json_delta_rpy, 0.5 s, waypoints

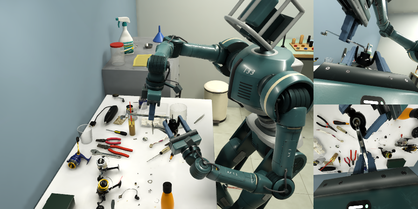R 504 50 1036, 13 -3 -99, 24 97 0, 12. L 426 71 1008, 22 -88 43, -97 -20 9, 56. Base. Camera 691 967 1609, -19 -85 -49, -97 23 -2

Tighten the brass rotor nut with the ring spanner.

{"right": {"position": {"x": 3.9, "y": -0.9, "z": 0.0}, "rotation": {"roll": 0.0, "pitch": 0.4, "yaw": -0.4}, "grip": 0.00}, "left": {"position": {"x": -1.2, "y": -0.3, "z": 0.2}, "rotation": {"roll": -0.1, "pitch": -0.1, "yaw": 0.0}, "grip": 0.42}, "base": {"forward": 0.1, "left": 0.0, "turn_left": 0.0}}
